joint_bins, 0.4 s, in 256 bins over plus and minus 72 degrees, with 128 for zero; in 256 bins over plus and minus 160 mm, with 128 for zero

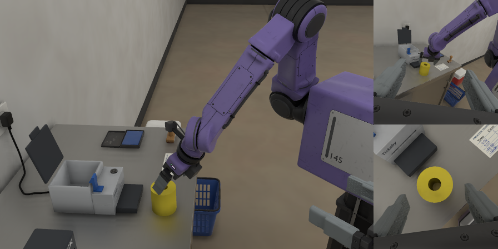R joints 160 -14 -8 128 -19 -35 -69, 415 -364 1018, 8 -49 -87, -99 -17 0, 92. L joints 143 64 41 118 36 -58 102, 427 86 1244, -4 -100 -7, -100 4 7, 94. Torso joints 781. Camera 901 277 1639, -56 -66 -49, -76 65 -1

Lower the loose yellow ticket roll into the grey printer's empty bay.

114 128 121 125 121 141 128 249 129 129 128 128 128 128 128 255 128
